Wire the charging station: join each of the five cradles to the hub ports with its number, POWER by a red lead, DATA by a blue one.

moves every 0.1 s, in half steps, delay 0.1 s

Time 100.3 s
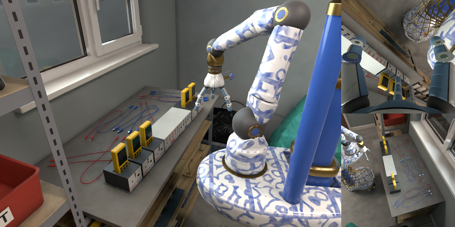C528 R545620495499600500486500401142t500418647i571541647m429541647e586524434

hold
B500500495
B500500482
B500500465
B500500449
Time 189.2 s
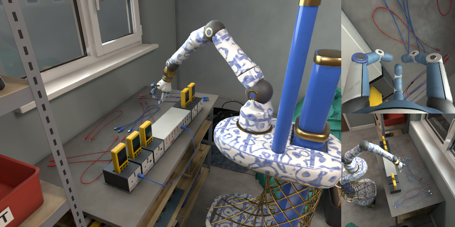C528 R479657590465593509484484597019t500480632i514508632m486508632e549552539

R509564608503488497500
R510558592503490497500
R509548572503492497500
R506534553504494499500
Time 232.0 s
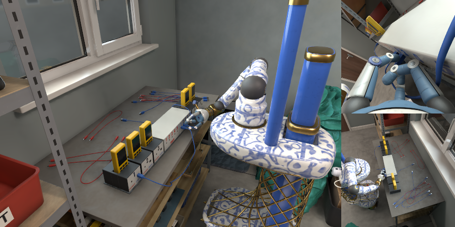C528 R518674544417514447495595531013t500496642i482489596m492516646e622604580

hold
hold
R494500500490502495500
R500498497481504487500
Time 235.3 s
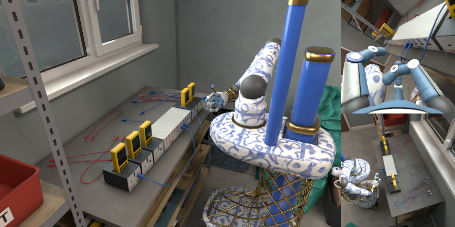C528 R548652559416515447503597523035t500463642i482489596m484509647e633573567

hold
hold
R476492500510500497500
R446482499521500490500
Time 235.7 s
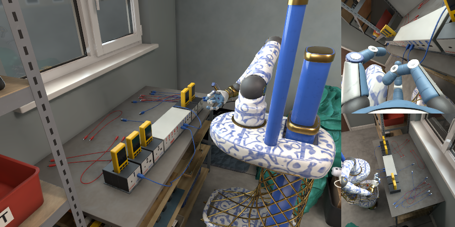C528 R548651559417515447502597523036t500463642i482489596m484509647e632572567

R414474498530498482500
R394470499539498477500
R381470499543498476500
R375474502544498478500e411430482
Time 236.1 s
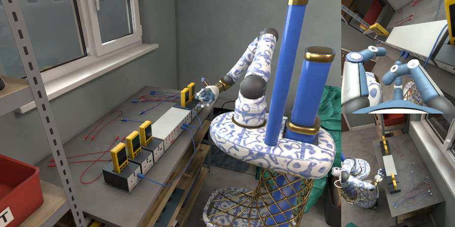C528 R528647560421539452514587547036t500463642i482489596m484509647e617555565

R372484510543498479500
R372494517541498480500
R372508523538498483500
R374518529537498484500
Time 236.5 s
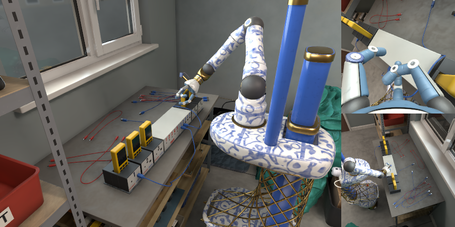C528 R501645563431563465524566571036t500463642i482489596m484509647e593547563

R376526533535496486500
R377532535535496486500
R380536535534496487500
R381538536535496488500
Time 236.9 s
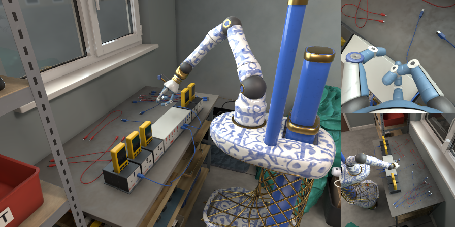C528 R475651571440577480527543586036t500463642i482489596m484509647e564549560

R382540535536496487500
R382542535536496487500
R382544535538496489500
R387544537536498490500
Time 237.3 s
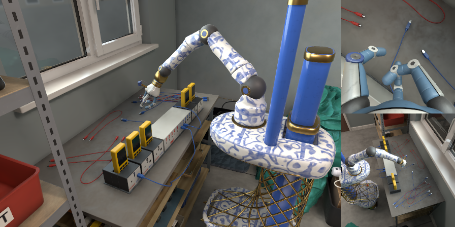C528 R449660579448585497526519595036t500463642i482489596m484509647e536560549

R404536530533498493500
R425528523527498495500
R443520517520498496500
R459516514514498498500
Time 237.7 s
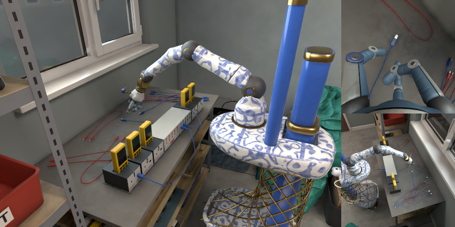C528 R430667585452587514524497597036t500463642i482489596m484509647e520575539

R478510508508500501500
hold
hold
hold
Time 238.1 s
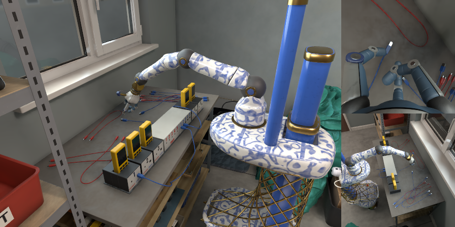C528 R426668587453586518523493597036t500463642i482489596m484509647e518579538

B499500500
B492500500
B482500500
B478500500
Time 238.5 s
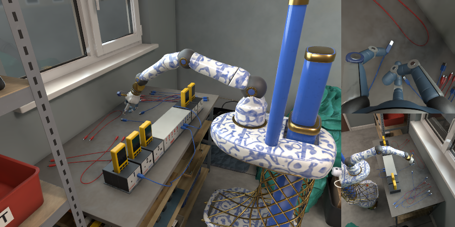C528 R429669585453586518523493597036t500463642i482489596m484509647e521579536

B484500500
hold
hold
hold
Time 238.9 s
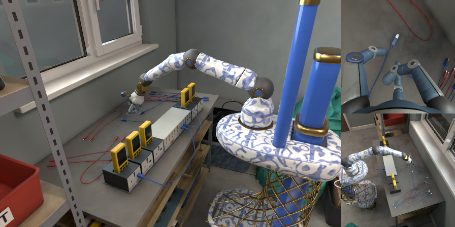C528 R433669583453586518523493597036t500463642i482489596m484509647e525579535

hold
hold
Rm501499500
Rm511494498
hold
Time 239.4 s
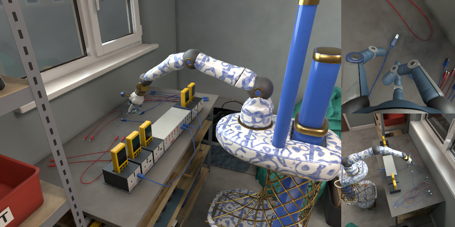C528 R433669583453586518523493597035t500463642i482489596m484509647e525579535

Rm510494497
hold
Rm503498499
hold
